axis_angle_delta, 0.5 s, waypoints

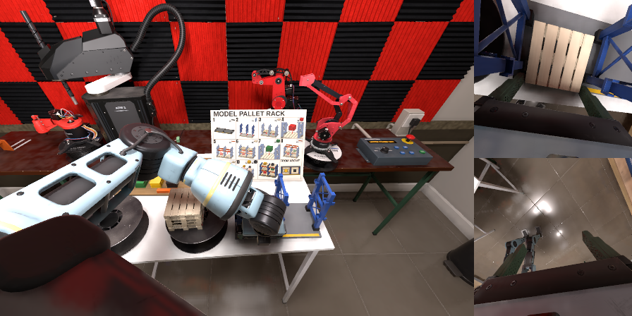R 338 -409 313, 0 -1 -100, 0 -100 1, 110. L 477 112 26, 24 12 -96, 46 -89 1, 108. Base. Head 27 40. Camera 175 38 605, 68 35 -64, 45 -89 0

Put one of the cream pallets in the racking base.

right position: -0.1 0.1 0.0; rotation: 1.00 0.06 -0.05 0.3
left position: -1.4 -0.7 0.2
base: 0.1 0.0 0.0
